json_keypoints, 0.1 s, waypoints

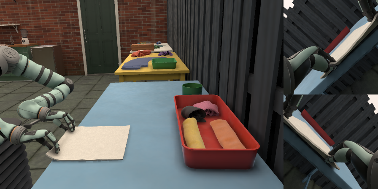R 410 -78 17, 58 -1 -82, 82 0 58, 0, tips 13 35 106, 17 47 106, 3 46 107. L 410 91 17, 57 -1 -82, -82 1 -57, 0, tips 11 -32 105, 20 -42 106, 2 -42 106. Base. Camera 764 -780 425, -5 96 -29, 100 4 -4
{"right": {"points": [340.5, -76.9, 115.3, 401.9, -77.8, 11.7, 418.2, -77.8, 23.3], "thumb": [12.8, 35.2, 105.7], "index": [17.4, 46.7, 106.0], "middle": [3.4, 45.7, 107.4]}, "left": {"points": [341.2, 91.7, 115.1, 402.0, 91.0, 11.1, 418.4, 90.9, 22.6], "thumb": [11.3, -31.6, 105.0], "index": [20.1, -42.4, 105.6], "middle": [2.3, -41.8, 106.5]}, "base": [0.0, 0.0, 0.000]}

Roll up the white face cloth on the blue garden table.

{"right": {"points": [354.3, -77.1, 130.5, 403.0, -78.4, 20.4, 420.5, -78.5, 29.9], "thumb": [14.1, 51.2, 100.6], "index": [16.7, 37.1, 102.9], "middle": [3.8, 38.5, 104.1]}, "left": {"points": [355.0, 92.0, 130.2, 403.1, 91.9, 19.8, 420.7, 91.9, 29.3], "thumb": [13.9, -46.2, 99.9], "index": [16.9, -32.2, 101.1], "middle": [3.7, -36.1, 102.9]}, "base": [-0.1, -0.5, 0.000]}
